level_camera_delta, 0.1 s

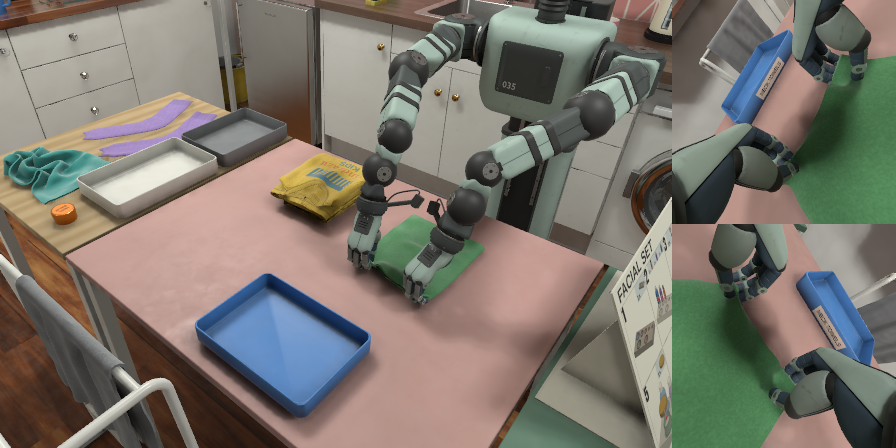R 74 719 846, 13 97 22, -50 25 -83, 3, tips 13 34 102, 18 51 104, 3 49 104, -11 48 102. L 167 715 745, 9 99 7, 83 -11 55, 0, tips 14 -37 102, 17 -50 105, 3 -48 104, -10 -44 102. Base. Camera 1534, 0 59 81, 100 0 0

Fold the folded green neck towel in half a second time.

R500500501498500501497t501512495i500492497m500496498r500499500 L500500500500500500499t501487494i500512495m500505498
